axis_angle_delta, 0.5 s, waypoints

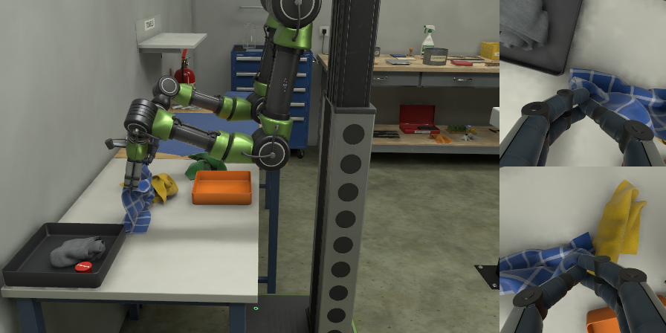R 522 -18 152, 23 0 -97, -17 -98 -4, 0, tips 0 -4 144, 12 3 146, -12 2 146. L 521 193 153, 22 0 -98, 17 -99 4, 0, tips 0 6 144, 12 -2 146, -12 -2 146. Base. Camera 180 1397 686, 0 -93 -37, -100 -1 1

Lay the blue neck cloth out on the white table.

right position: 7.8 0.2 -8.4; rotation: 0.04 1.00 0.00 5.0; thumb: 0.0 1.8 -1.0; index: 0.0 -1.6 -0.9; middle: 0.0 -1.6 -0.9
left position: 7.9 0.2 -8.5; rotation: -0.02 1.00 0.00 5.6; thumb: 0.0 -1.9 -1.1; index: 0.0 1.6 -0.8; middle: 0.0 1.6 -0.8
base: 0.0 0.0 0.0
